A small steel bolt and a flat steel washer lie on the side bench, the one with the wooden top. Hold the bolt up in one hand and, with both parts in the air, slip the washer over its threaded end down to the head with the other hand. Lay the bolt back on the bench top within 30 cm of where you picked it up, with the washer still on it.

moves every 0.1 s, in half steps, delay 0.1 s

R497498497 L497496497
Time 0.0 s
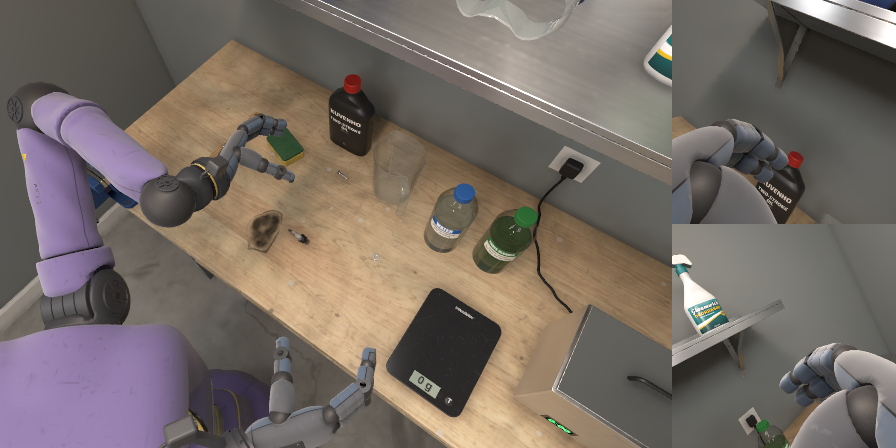C563 R494621270524530592597486480083t517489604i526592607m507592607e485626166 L476636353588545519522499402082t517511604i526408607m507408607e382623363

L497498497
L499502496497502500500
L502508496492502500500
L503514492486504499500e501502501
L505522487480506499500e497504503
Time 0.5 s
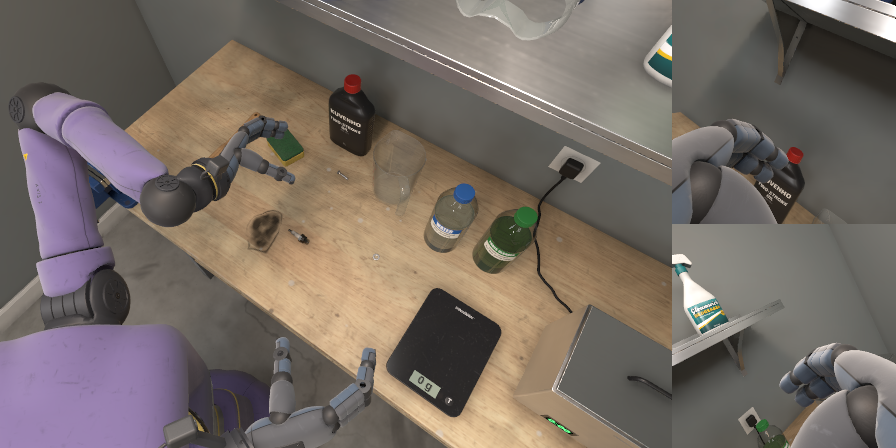C563 R494621270524531592597486480083t517489604i526592607m507592607e485626166 L476638353588545516520494402082t517511604i526408607m507408607e382624364

L505526485476508498500e496508504
L508532482470510497500e497512506
L508538476463510499500e497516508
L510540469456510497500e498518510
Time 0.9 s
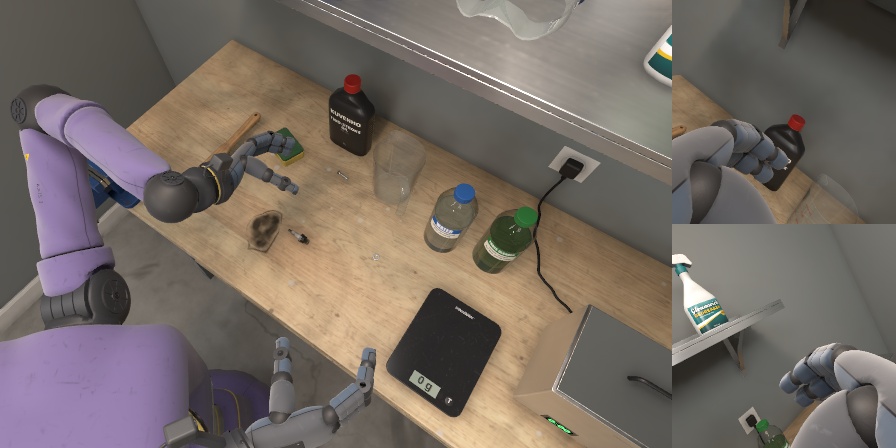C563 R494621270524531592597486480083t517489604i526592607m507592607e485626166 L478645349589545501514474404082t517511604i526408607m507408607e380627365

L509540462451512497500e497520511
L509540456445512496500e497522511
L508538449438510495500e497526511
L508534444431508496500e501530513
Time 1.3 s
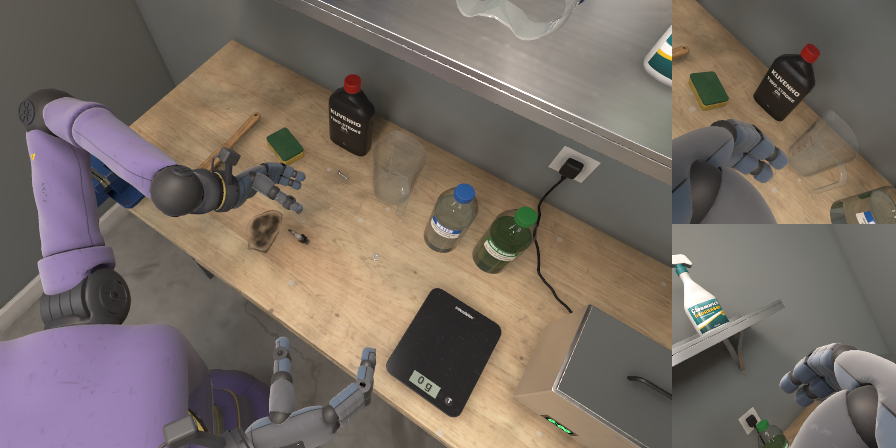C563 R494621270524531592597486480083t517489604i526592607m507592607e485626166 L481654340590538477506438421082t517511604i526408607m507408607e379632367

L507524439425506496500e501530513
L505514435421504494500e501532513
L504506434417504495500e501534513
L505494435411502498500e504536513
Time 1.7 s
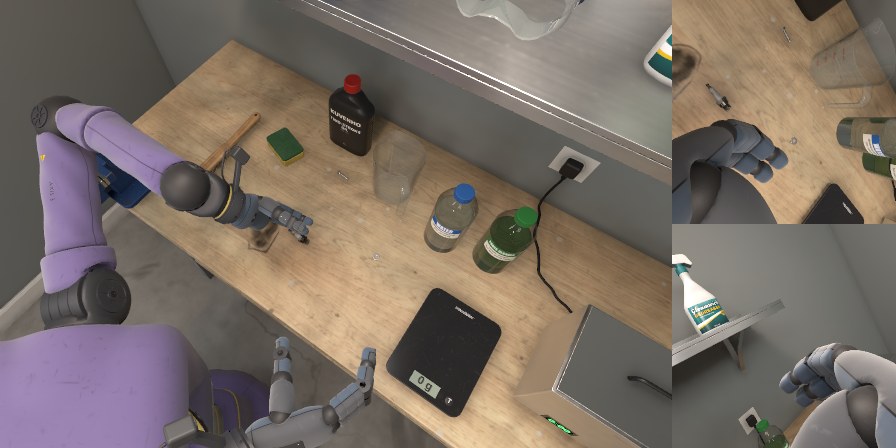C563 R494621270524531592597486480083t517489604i526592607m507592607e485626166 L483659326590514458500405468082t517511604i526408607m507408607e379639370

L505482441407498499500e505536512
L508472449405496501500e508538512
L510464458402494503500e512542513
L512460469399492506500e517544512
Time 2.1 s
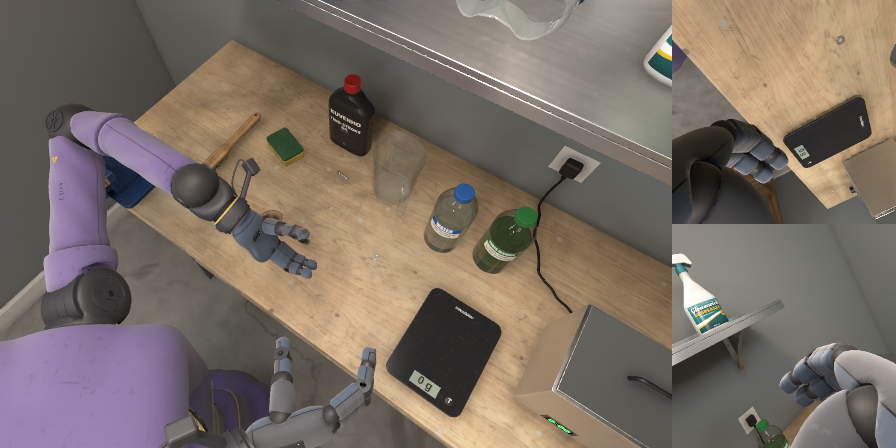C563 R494621270524531592597486480083t517489604i526592607m507592607e485626166 L485654314591483462499408539082t517511604i526408607m507408607e380647373

L515458484398490507500
L517458498398488510500
L521464511399486515500
L525472521400486516500
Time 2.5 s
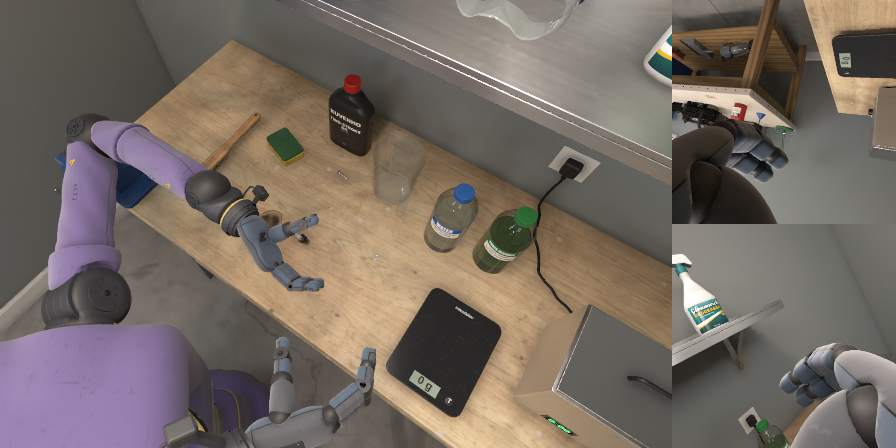C563 R494621270524531592597486480083t517489604i526592607m507592607e485626166 L490645313595470491497462593082t517511604i526408607m507408607e384655374

L527484529402484517500
L530496538406482522500
L531512542410482523500
L530526541414480525500e531534501
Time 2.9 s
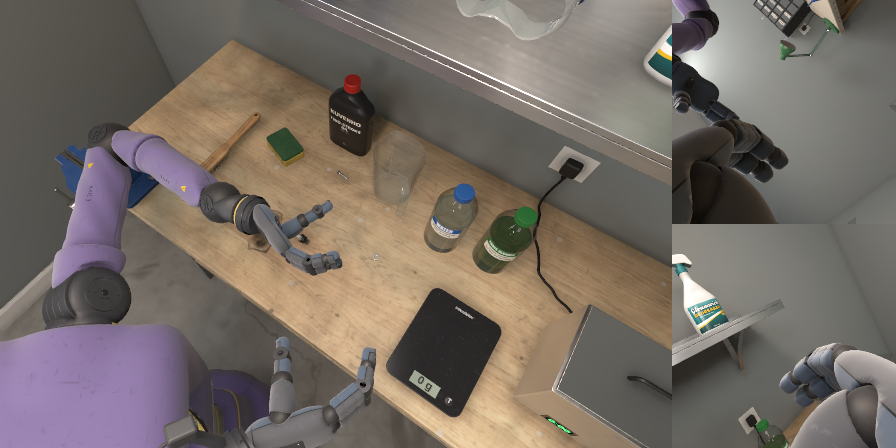C563 R494621270524531592597486480083t517489604i526592607m507592607e485626166 L497643322597489520484533593082t517511604i526408607m507408607e389663375

L528540539418478527500e528530501
L526548534424478527500e528528501
L522558529431478529500e533526497
L516564523437478529500e530524497
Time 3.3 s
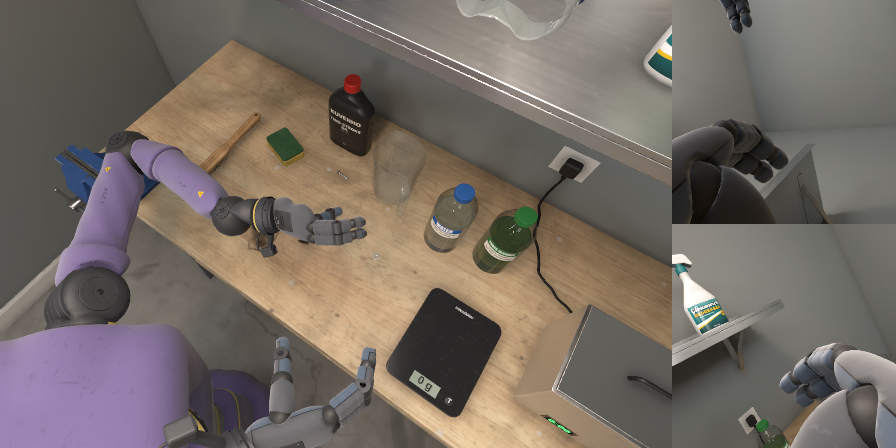C563 R494621270524531592597486480083t517489604i526592607m507592607e485626166 L503655331591525531461575554082t517511604i526408607m507408607e395669375

L511568517442478529500e527522497
L505568512451478529500e528520495
L501566507456478529500e528518495
L497564503461478528500e528516495
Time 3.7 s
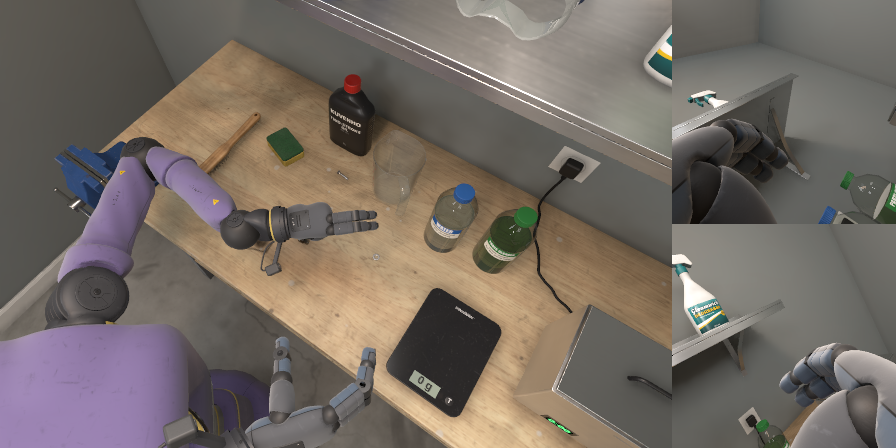C563 R494621270524531592597486480083t517489604i526592607m507592607e485626166 L505671335577557528438577512082t517511604i526408607m507408607e400672375

L493560498466480526500e526514495
L492554497472482523500e521514497
L490546495478484520500e521508497
L489538494484486518500
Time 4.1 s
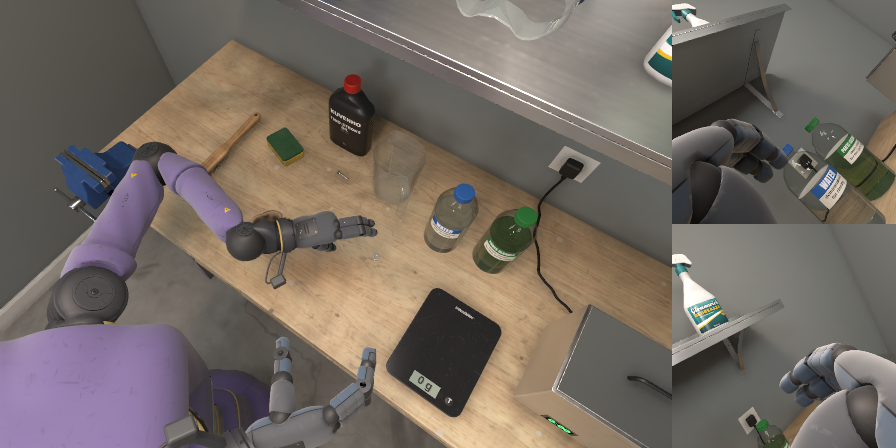C563 R494621270524531592597486480083t517489604i526592607m507592607e485626166 L503685335561576522425564484082t517511604i526408607m507408607e404675374

L489530494487490515500
L490522495490492512500
L492514497493494510500
L494508497496496504500
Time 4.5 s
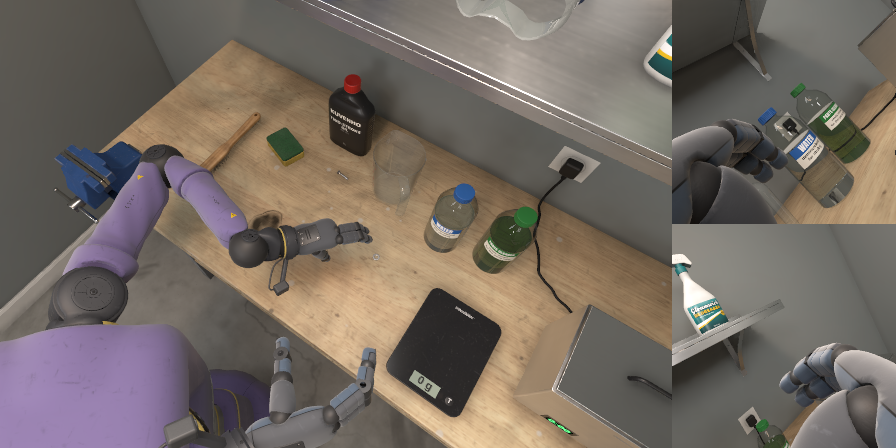C563 R494621270524531592597486480083t517489604i526592607m507592607e485626166 L501692334550584518420554473082t517511604i526408607m507408607e406676374

L497502497499498501500
L497498497
hold
hold
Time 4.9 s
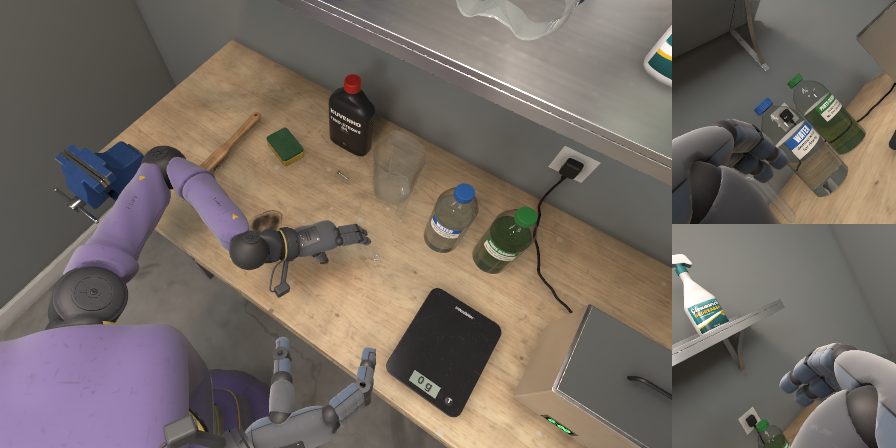C563 R494621270524531592597486480083t517489604i526592607m507592607e485626166 L501693334549585518420552471082t517511604i526408607m507408607e407676374

hold
hold
L497494497
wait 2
L504502499498500504500t500498501i500502500m500502500
L511508503497500511500t500489501i500512500m500512500
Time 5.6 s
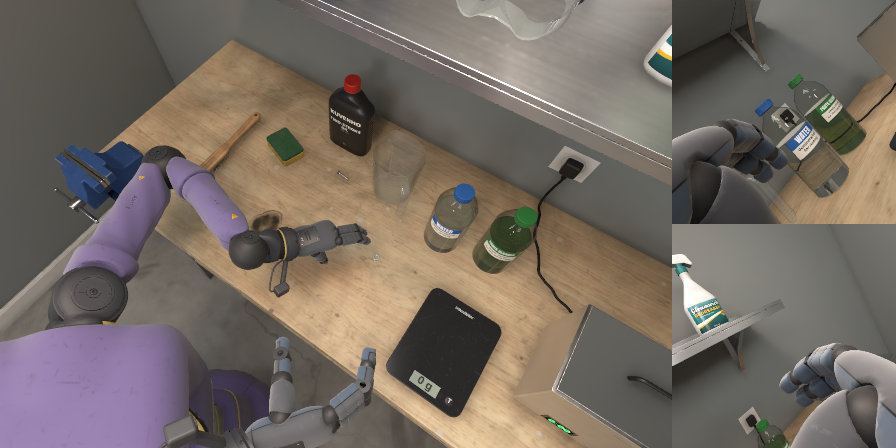C563 R494621270524531592597486480083t517489604i526592607m507592607e485626166 L501693334549586518420552471082t517511604i526408607m507408607e407676373

L520510506494500517500
L524512508492500521500t500486501i500512500m500512500
L525514507492500524500t500488500i500512500m500512500e536498491
L525514507492500524500t500488500i500512500m500512500e537498490
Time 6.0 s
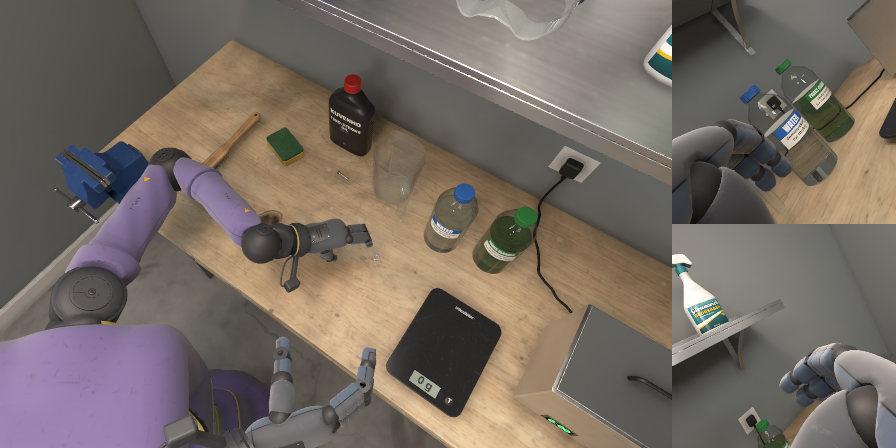C563 R494621270524531592597486480083t517489604i526592607m507592607e485626166 L505697336536592513413538468061t517498606i526421607m507421607e413677372

L524512508492500524500t500489500i500512500m500512500
L524514508492500524500t500489500i500512500m500512500
L524514508492500524500t500490500i500512500m500512500
L522518507492500524500t500491500i500506500m500506500
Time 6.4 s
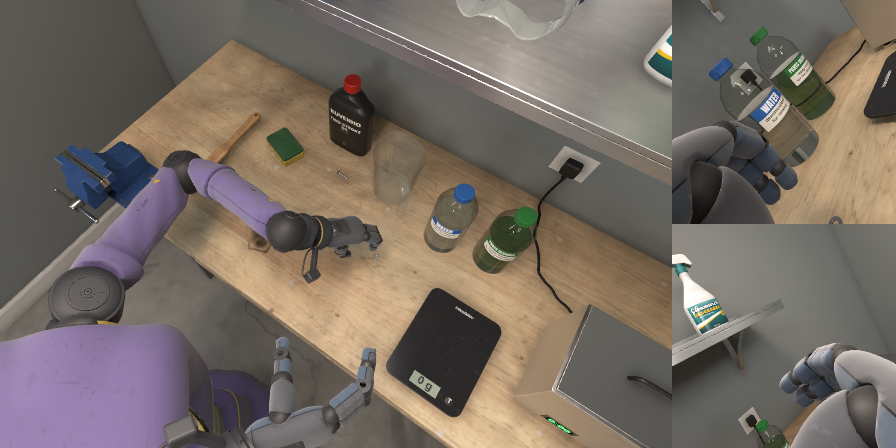C563 R494621270524531592597486480083t517489604i526592607m507592607e485626166 L511701338519598507408520467033t517484606i526436607m507436607e420677370

L521520508493500522500t500497500i500504500m500504500
L520524506492500521500t500497500
L514526503495500515500t500497499i500505499m500503499
L507524502t500500499i500501500m500501500
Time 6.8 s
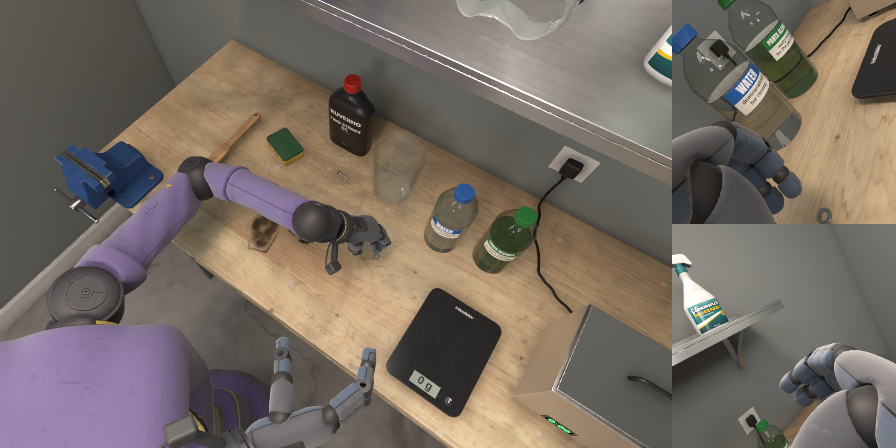C563 R494621270524531592597486480083t517489604i526592607m507592607e485626166 L515706339502600500406502466021t517479606i526442607m507442607e427679367

L500514500t500499500
L499502499500500500500
hold
hold
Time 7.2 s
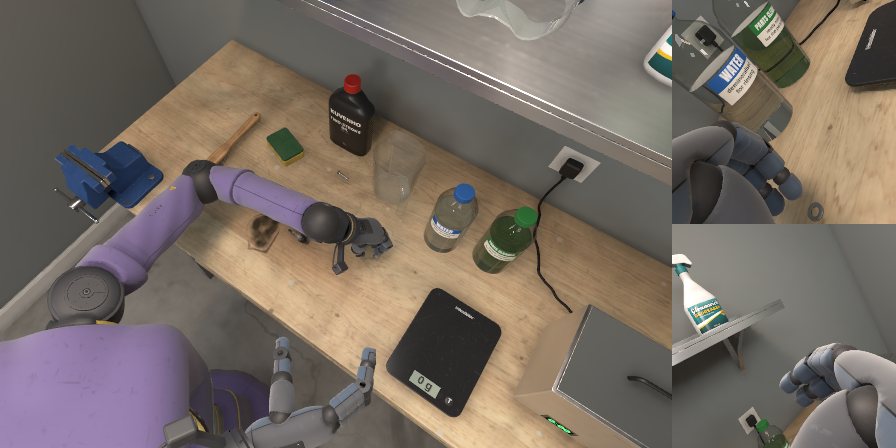C563 R494621270524531592597486480083t517489604i526592607m507592607e485626166 L516709340500600500406500466019t517477606i526443607m507443607e427679367

L502502496
L506510495
L510522493
L514530492
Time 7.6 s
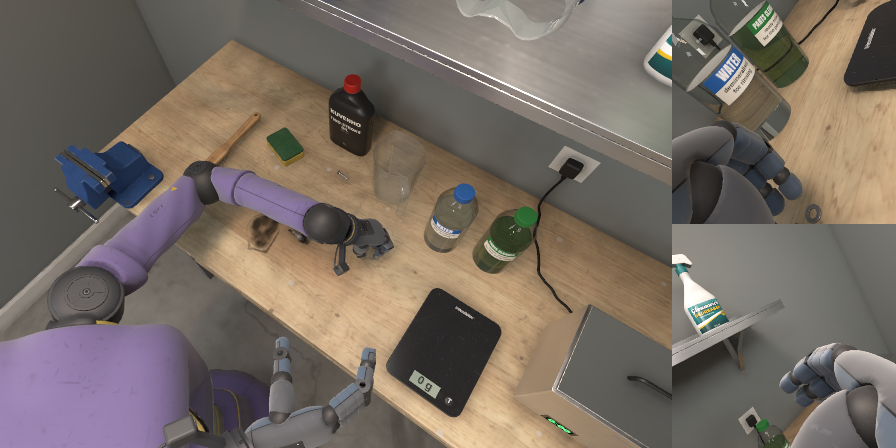C563 R494621270524531592597486480083t517489604i526592607m507592607e485626166 L517711339500600500406500466019t517477606i526443607m507443607e428681366

L513526493
L510518496
L506512500
L503508500
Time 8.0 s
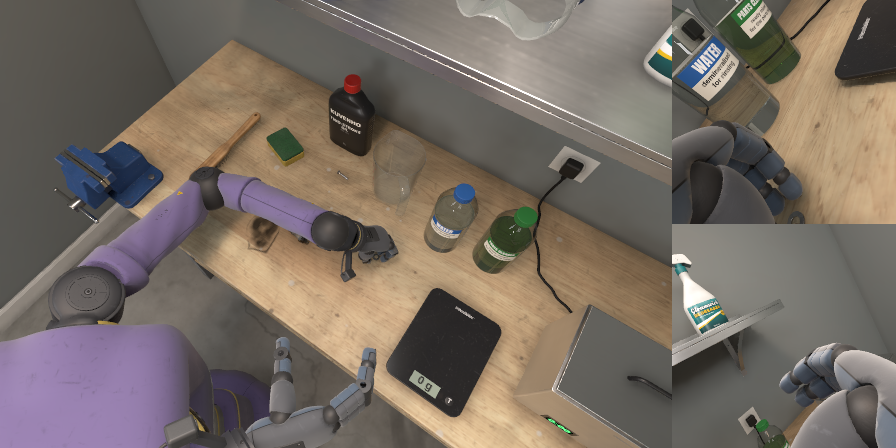C563 R494621270524531592597486480083t517489604i526592607m507592607e485626166 L520717339500600500406500466019t517477606i526443607m507443607e430683364

hold
L499498499
hold
hold
L500498500
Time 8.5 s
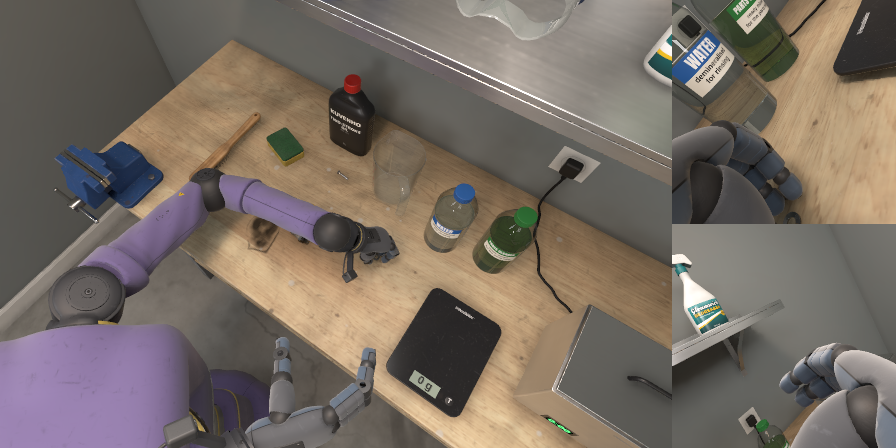C563 R494621270524531592597486480083t517489604i526592607m507592607e485626166 L520718339500600500406500466019t517477606i526443607m507443607e430683364

L500500500
L500502500
L501504501
L501504501
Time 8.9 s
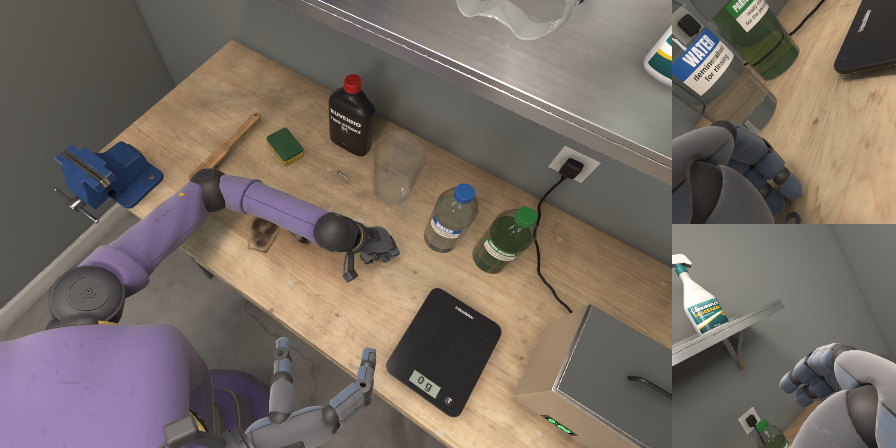C563 R494621270524531592597486480083t517489604i526592607m507592607e485626166 L521719340500600500406500466019t517477606i526443607m507443607e430684364

L501502501
L501502501
L501504501
L497496497
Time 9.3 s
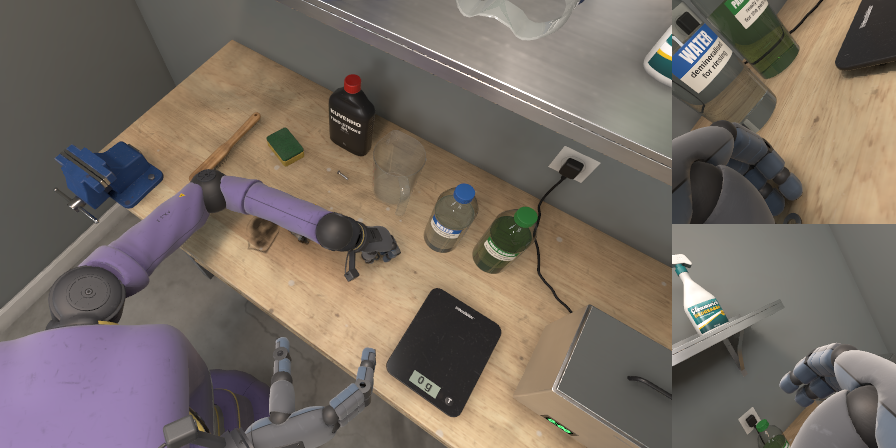C563 R494621270524531592597486480083t517489604i526592607m507592607e485626166 L521720340500600500406500466020t517478606i526443607m507443607e430684364

hold
hold
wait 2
L499498499
Lt500495500i500505500m500505500
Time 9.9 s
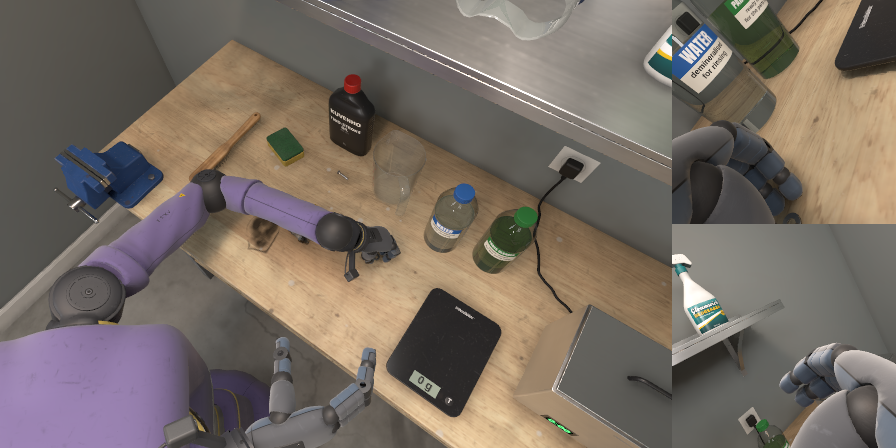C563 R494621270524531592597486480083t517489604i526592607m507592607e485626166 L521720340500600500406500466019t517477606i526443607m507443607e430684364

L497498497
L497500497t500494500i500506500m500506500
Lt500495500i500506500m500506500
Lt500494500i500506500m500506500
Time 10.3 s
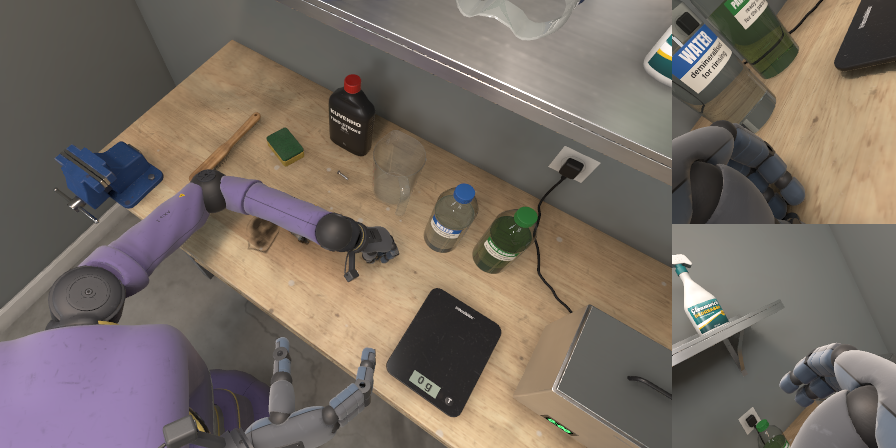C563 R494621270524531592597486480083t517489604i526592607m507592607e485626166 L521720340500600500406500466007t517473606i526450607m507450607e430684364

Lt500494500i500506500m500506500
Lt500493500i500505500m500505500
Lt500496499i500501500m500501500
Lt500492497i500504498m500502499
